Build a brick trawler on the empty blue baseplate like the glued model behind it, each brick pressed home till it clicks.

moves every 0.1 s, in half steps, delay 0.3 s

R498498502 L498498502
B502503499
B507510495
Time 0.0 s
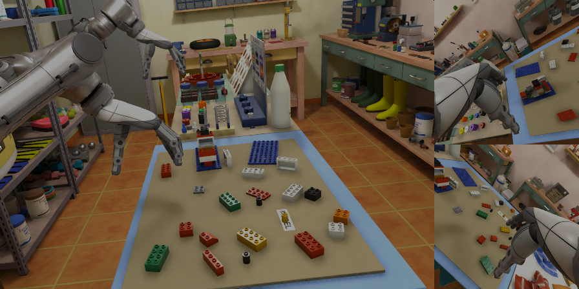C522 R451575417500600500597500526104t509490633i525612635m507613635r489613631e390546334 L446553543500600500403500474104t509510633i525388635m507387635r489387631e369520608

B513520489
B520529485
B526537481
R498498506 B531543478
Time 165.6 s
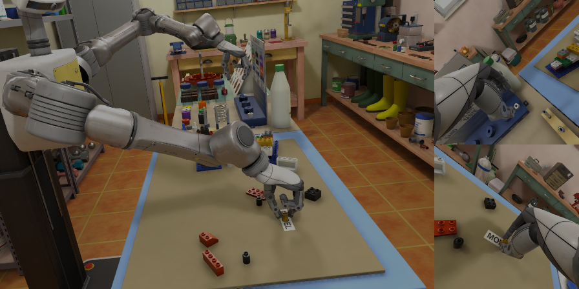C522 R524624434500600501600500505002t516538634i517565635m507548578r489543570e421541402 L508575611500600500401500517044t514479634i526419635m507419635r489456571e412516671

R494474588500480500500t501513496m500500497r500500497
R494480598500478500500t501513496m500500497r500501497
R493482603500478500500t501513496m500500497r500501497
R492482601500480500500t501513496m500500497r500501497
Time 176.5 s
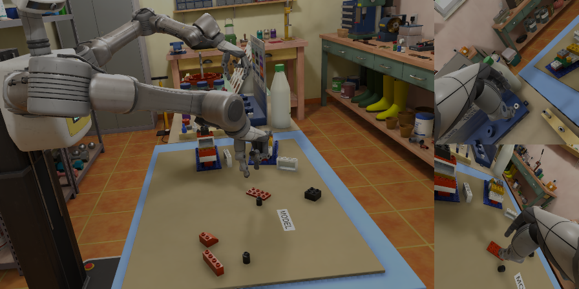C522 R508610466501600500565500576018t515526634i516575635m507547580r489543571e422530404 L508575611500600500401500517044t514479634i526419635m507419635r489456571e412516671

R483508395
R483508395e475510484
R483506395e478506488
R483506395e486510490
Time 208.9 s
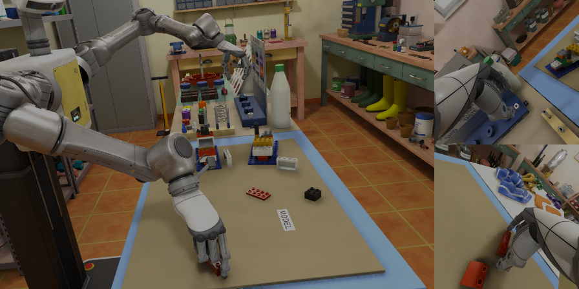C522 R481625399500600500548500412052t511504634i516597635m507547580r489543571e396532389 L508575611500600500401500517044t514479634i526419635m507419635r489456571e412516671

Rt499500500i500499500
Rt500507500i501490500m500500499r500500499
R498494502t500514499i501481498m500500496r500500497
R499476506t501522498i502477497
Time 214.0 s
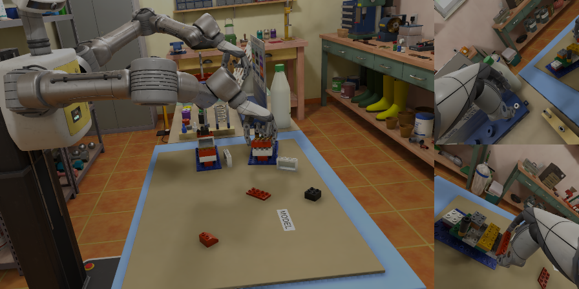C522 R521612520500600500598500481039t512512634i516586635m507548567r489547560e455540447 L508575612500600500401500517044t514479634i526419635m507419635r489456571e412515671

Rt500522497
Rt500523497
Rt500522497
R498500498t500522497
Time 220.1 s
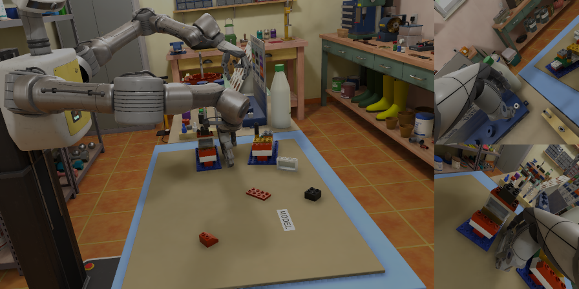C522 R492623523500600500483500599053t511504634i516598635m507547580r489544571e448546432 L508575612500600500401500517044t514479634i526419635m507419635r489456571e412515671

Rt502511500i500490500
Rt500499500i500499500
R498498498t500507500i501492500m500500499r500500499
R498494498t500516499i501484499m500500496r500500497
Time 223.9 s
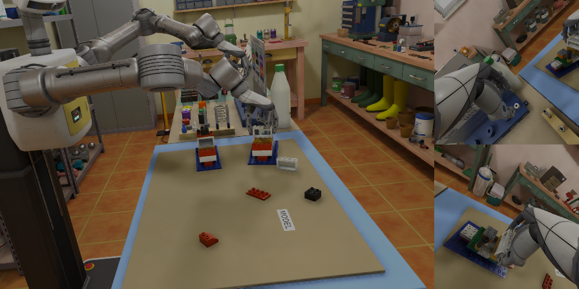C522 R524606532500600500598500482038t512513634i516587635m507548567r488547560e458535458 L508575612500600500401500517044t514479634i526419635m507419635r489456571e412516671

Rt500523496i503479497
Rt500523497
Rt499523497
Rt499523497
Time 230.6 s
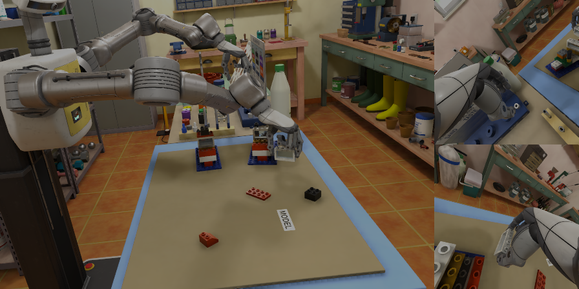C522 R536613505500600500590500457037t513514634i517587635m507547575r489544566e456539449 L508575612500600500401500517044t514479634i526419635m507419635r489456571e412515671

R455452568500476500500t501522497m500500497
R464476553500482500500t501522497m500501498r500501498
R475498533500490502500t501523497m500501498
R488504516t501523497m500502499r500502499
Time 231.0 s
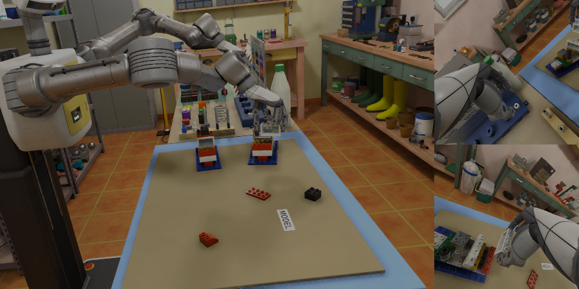C522 R529599517500600500595500470037t512513634i517587635m507547571r489545563e455530451 L508575612500600500401500517044t514479634i526419635m507419635r489456571e412515671

Rt501523497m500501499
Rt501522497
Rt501522497
Rt501522497
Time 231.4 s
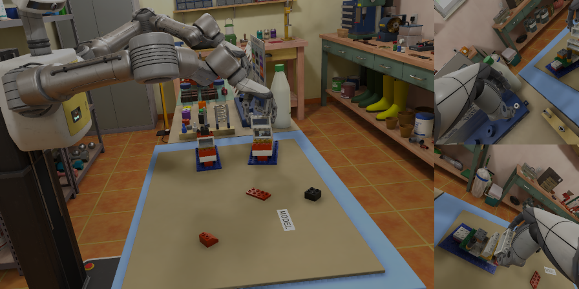C522 R522596528500600500598500481038t513513634i517587635m507548568r489546560e456528454 L508575612500600500401500517044t514479634i526419635m507419635r489456571e412515671

Rt501522497
Rt501522497
Rt501522497
R497500496t501522497
R499504494t502522497
R501510494t502522497e503506506
R501518496t502522497e503508506
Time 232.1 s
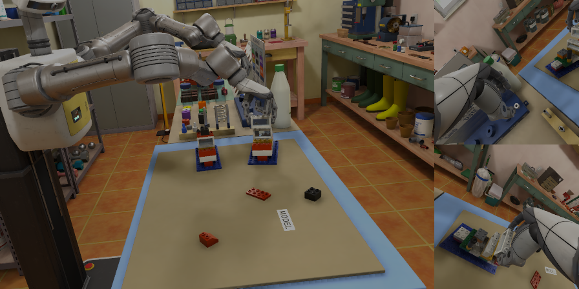C522 R522596528500600500598500481038t512513634i517587635m507549568r489547560e456529454 L508575612500600500401500517044t514479634i526419635m507419635r489456571e412515671

R498526498t502522497
R497530496t502522497
R498528498t502522497
R498522500t502522497
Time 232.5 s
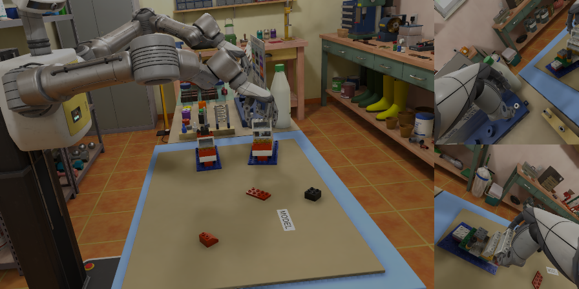C522 R523599527500600500598500481038t512513634i517587635m507549568r489547560e456529454 L508575612500600500401500517044t514479634i526419635m507419635r489456571e412515671

R498516502t502522497
R498512502t502522497
R498510498t502522497
Rt502522497
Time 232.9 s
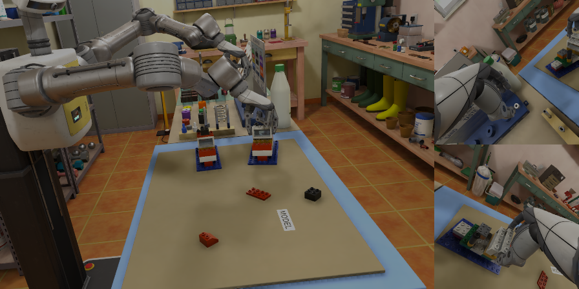C522 R523605528500600500598500481038t512513634i517587635m507549568r489547560e457533454 L508575612500600500401500517044t514479634i526419635m507419635r489456571e412515671

Rt502523497
Rt502522497
Rt502522497
Rt502522497
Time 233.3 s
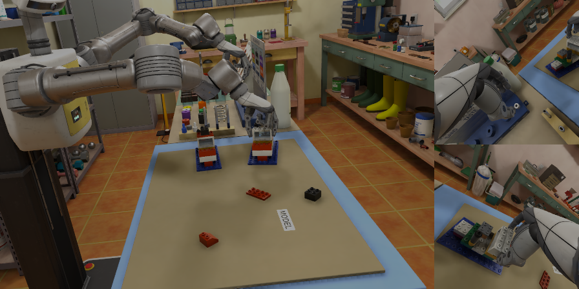C522 R523607528500600500598500481038t513514634i517587635m507549568r489547560e457535454 L508575612500600500401500517044t514479634i526419635m507419635r489456571e412515671

R498500498t502522497
R498502498t502522497
R498506498t502522497
R498512498t502522497
R498516498t502522497
R498520498t502522497
R498522498t502522497
R497518496t502522497
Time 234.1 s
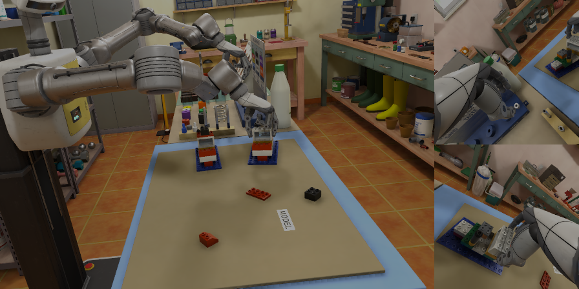C522 R523607528500600500598500481038t513514634i517587635m507549568r489547560e457535454 L507574612500600500401500517044t514479634i526419635m507419635r489456571e412515671

R497518496t502522497
R498516498500502500500t502522497
R498510498t502522497
R498504498t502522497
Rt501522497
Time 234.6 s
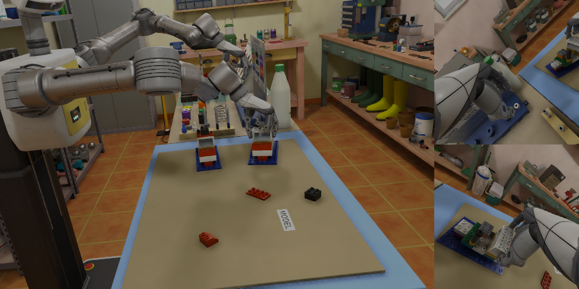C522 R523608528500600500598500481038t513514634i517587635m507549568r489547560e457536455 L507574612500600500401500517044t514479634i526419635m507419635r489456571e412516671

Rt501522497
Rt501522497
Rt501522497
R498504498t501517498i501484498
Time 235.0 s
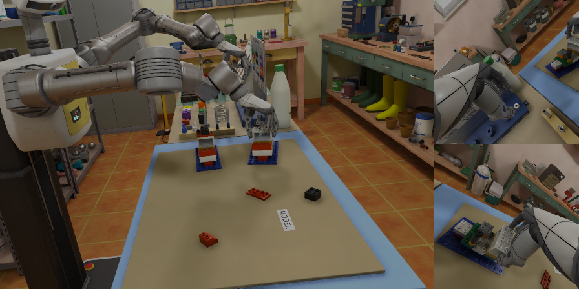C522 R523608528500600500598500480038t512513634i517587635m507549568r489547560e457536455 L508575612500600500401500517044t514479634i526419635m507419635r489456571e412516671

R498502498t500506500i500495500
R498500498t500499500i500501500
hold
Ri500501500
Rt500499500
Rt499498500i500503500
Rt499493500i500508500m500499504r500498503
R498494498t499494500m500499506r500497507e501494506
R498478498t500497500i500504500m500500506r500497507e498482502
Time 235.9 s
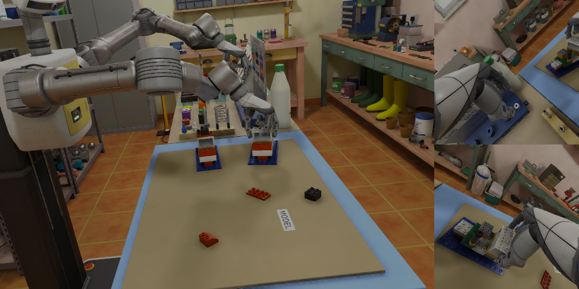C522 R523608528500600500598500480042t512511634i517590635m507549568r489547560e457536455 L508575612500600500401500517044t514479634i526419635m507419635r489456571e412515671

R497460496m500500507r500499506
R497452496m500500506r500500504
R498456498m500499505r500500503
R498472498
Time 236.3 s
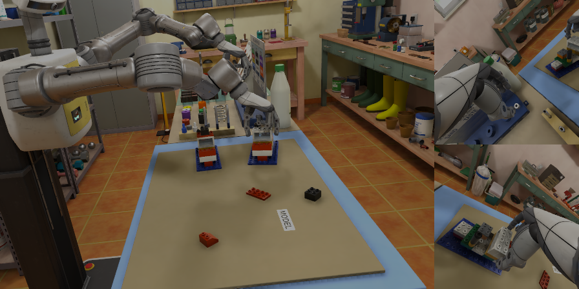C522 R523605528500600500598500480051t511505634i517597635m507548574r489544567e457534455 L508575612500600500401500517044t514479634i526419635m507419635r489456571e412515671

R498490498
Rr500500501
hold
hold
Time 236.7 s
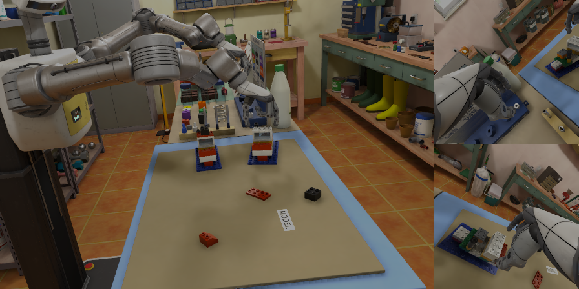C522 R523598528500600500598500480050t511506634i517597635m507547580r489544571e456529454 L508575612500600500401500517044t514479634i526419635m507419635r489456571e412515671

Rt500498500i500502500
Rt499493501i500507501
Rt498488500i500512500
Rt498487499i500512498
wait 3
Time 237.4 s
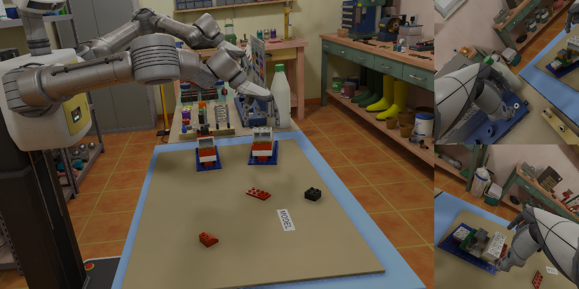C522 R523598528500600500598500480061t510499634i516605636m507547580r489544571e456529454 L508575612500600500401500517044t514479634i526419635m507419635r489456571e412515671

hold
R494506479500490500500t501504501i500501500
R490514455500480500500t501507501i500498500
R486522427500470500500t502509501i500495500
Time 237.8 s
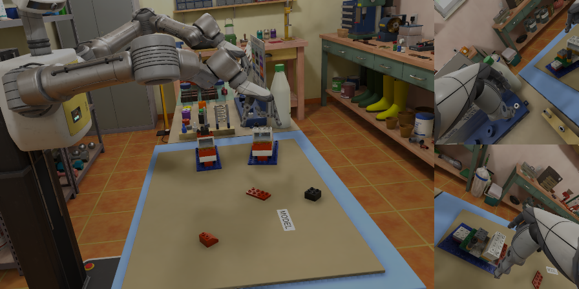C522 R523598528500600500598500480071t509490633i516607636m507547580r489544571e456529454 L508575612500600500401500517044t514479634i526419635m507419635r489456571e412515671

R483526412500460500500t502510500i500491500e460508403
R480530404502456500500t502509500i500490500e451506401
R480530406502456502500t502509498i500490497
R482532406500456502500t502509494i500491493
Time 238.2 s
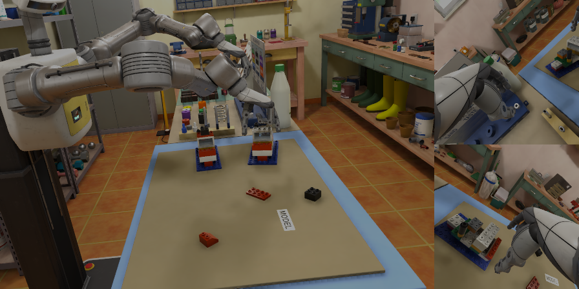C522 R521602517500600499600500498060t510499634i516603636m507547580r489544571e453531443 L508575612500600500401500517044t514479634i526419635m507419635r489456571e412515671

R482530406500456500500t503510491i500491490
R482530404502456500500t503510490i500491491
R480532404502458500500t502506494i500496495e456484455
R481530408500458500500t501502497i500496498e467470473
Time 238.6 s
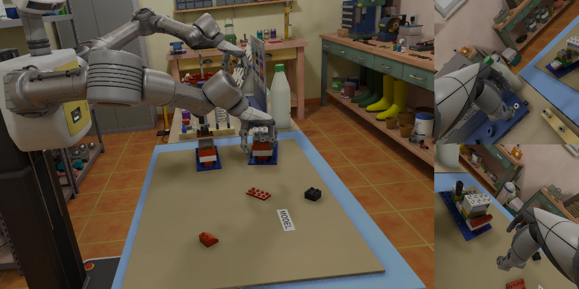C522 R517609496500600499595500532040t513512631i517589631m507547580r489544571e441532423 L508575612500600500401500517044t514479634i526419635m507419635r489456571e412516671

R483528412498458502500t500500499i500497499e477476484
R488522429500468500500e488488492
R490514455500478500500t500502500e495496497
R492506477498488500500t501503500e502502502
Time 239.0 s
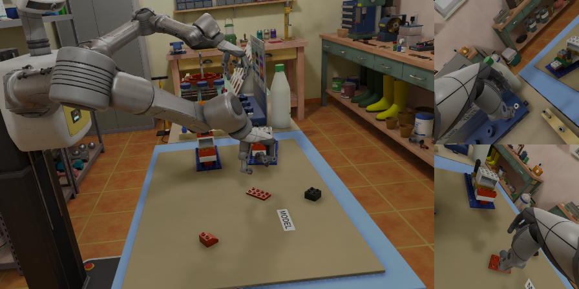C522 R513616475500600500579500561029t514519622i517582624m507547580r489544571e430529411 L508575611500600500401500517044t514479634i526419635m507419635r489456571e412515671

Rt500503500i501496499r500500499
Rt500499500i500499500r500499500
Rt500500499i500499500
Rt500501500i499502501
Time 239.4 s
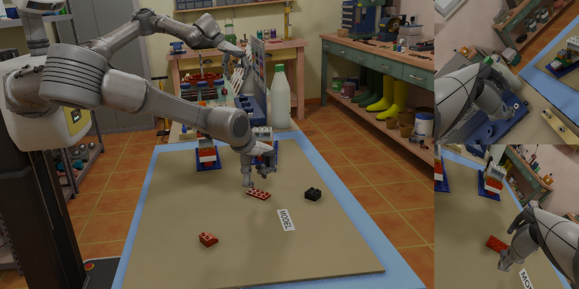C522 R512619467500600500570500571026t515521622i517580623m507547580r489544571e427527409 L508575611500600500401500517044t514479634i526419635m507419635r489456571e412516671

hold
Ri500501500r500501500
R498498500
R498510500
R498530498
R498542498
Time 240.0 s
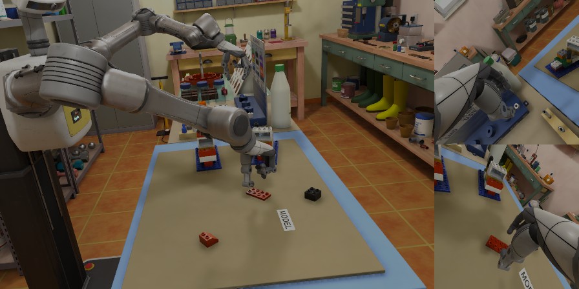C522 R512619467500600500570500571025t515522622i517579624m507547580r489543571e427527409 L508575611500600500401500517044t514479634i526419635m507419635r489456571e412516671

R498540500
R496528501
hold
R498500500
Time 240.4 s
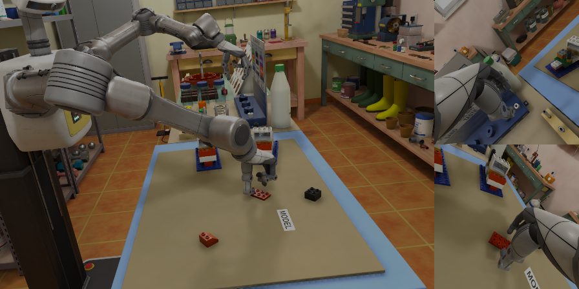C522 R512626466500600500570500571025t515522622i517579623m507547580r489544571e429530409 L508575612500600500401500517044t514479634i526419635m507419635r489456571e412516671

hold
hold
hold
R496498503
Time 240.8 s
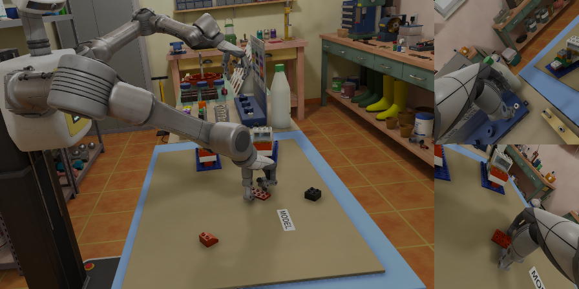C522 R512629466500600500570500571025t515522622i517579623m507547580r489544571e430532410 L508575612500600500401500517044t514479634i526419635m507419635r489456571e412516671

R497498505
hold
hold
hold
Rt500503500i500497500
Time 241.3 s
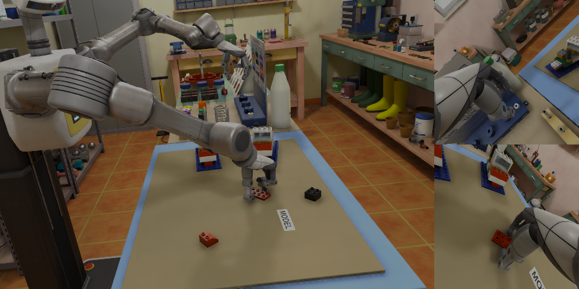C522 R512629467500600500570500571025t515522622i517579623m507547580r489544571e430532410 L508575612500600500401500517044t514479634i526419635m507419635r489456571e412516671

R498500500t501505500i501495500
hold
Rt501505500i501495500
Rt501505500i500495500
hold
Rt500501500i500499500
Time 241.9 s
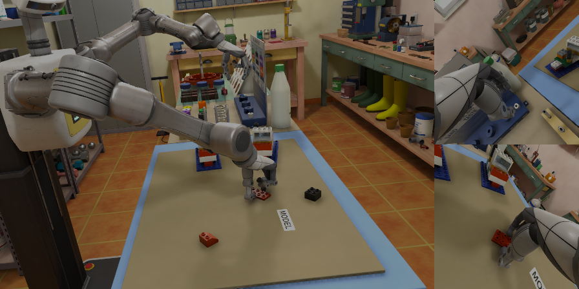C522 R512629467500600500570500571018t516526622i518574623m507547580r489544571e430533410 L508575612500600500401500517044t514479634i526419635m507419635r489456571e412516671

Rt500504498i501496498m500500499r500500499
Rm500500498r500500497
R496496503t500505499i500495499m500500497
R497476507t500505499i500496499
R499456516500498500500t500505499m500500498r500500499e503478508
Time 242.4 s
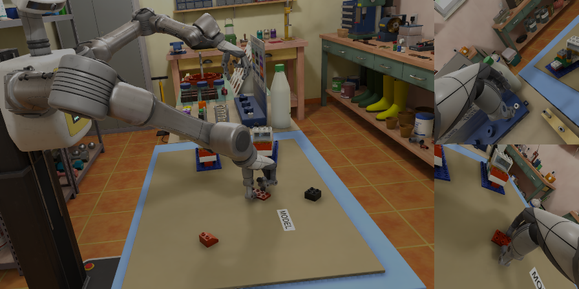C522 R512629467500600500570500571013t516529622i518571623m507547579r489544571e430533410 L508575612500600500401500517044t514479634i526419635m507419635r489456571e412516671

R503448540500490500500t500506499i501495498r500500499e513476518
R509450565500482500500t500506499i501494498m500500498r500500498
R513452581500478500500t500507499i501493498
R513454591500476500500t500508498i501492497r500501498
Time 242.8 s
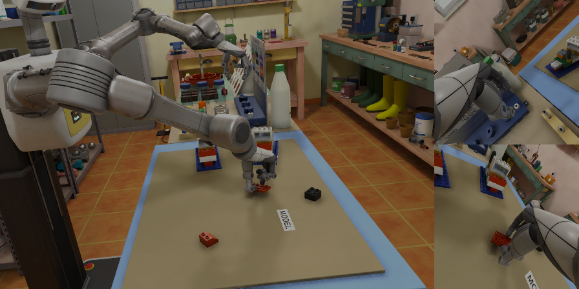C522 R512623469500600500569500573013t516530622i518571623m507547576r489544568e429530410 L508574611500600500401500517044t514479634i526419635m507419635r489456571e412516671

R513456591500476500500t500509498i501491497m500501499e543500550
R511456591500476500500t501510497i502490496m500501498e543502554
R511454591500476500500t501511497i502489496r500500499e546506559
R513456591500476500500t501512496i502488495e543506562
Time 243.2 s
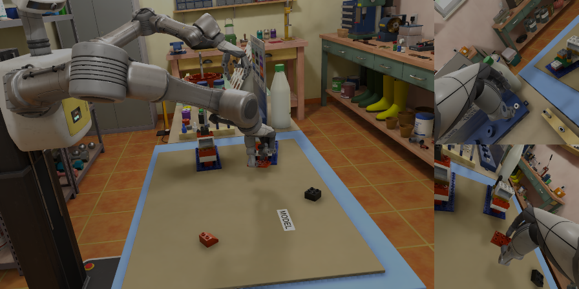C522 R516613487500600500555500583012t516530622i518571624m507547575r489544566e436528417 L508575612500600500401500517044t514479634i526419635m507419635r489456571e412516671

R514456593502476500500t501513496i502487495m500500499r500500498e544506568
R513458591500476500500t501514496m500500499
R513464591500474500500t501515495i502486494m500500498
R513478587500476500500t501516495i502485494r500501499
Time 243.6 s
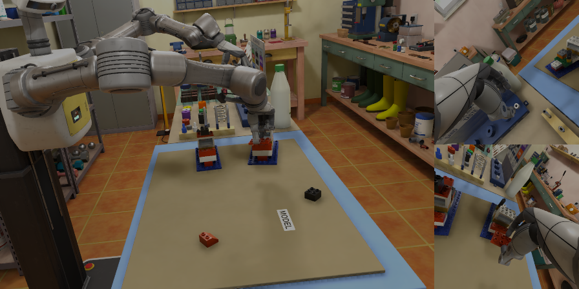C522 R519603508500600500539500592013t516530623i518571624m507548573r489545565e445527429 L508575612500600500401500517044t514479634i526419635m507419635r489456571e412515671

R509498563502484500500t501516495i503484493
R504510534502492498500t501517494m500500499r500501499e516516538
R500510510t501518494i503482492r500500499
Rt501518493i503482491m500500499
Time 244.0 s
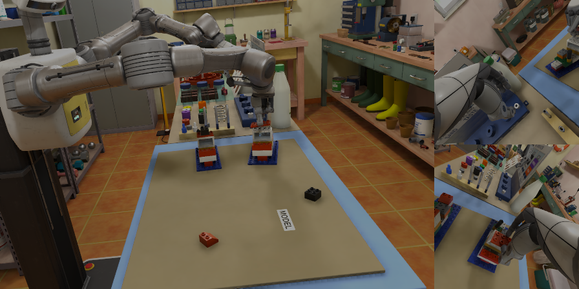C522 R522597528499600500521500598013t516530623i518571624m507548571r489545563e453530445 L508575612500600500401500517044t514479634i526419635m507419635r489456571e412515671

R497498496500500500500t501519493i503481491m500500499r500500499
R498498498t502520493m500501498r500501499
Rt501520493i504480490r500501499
Rt501520493
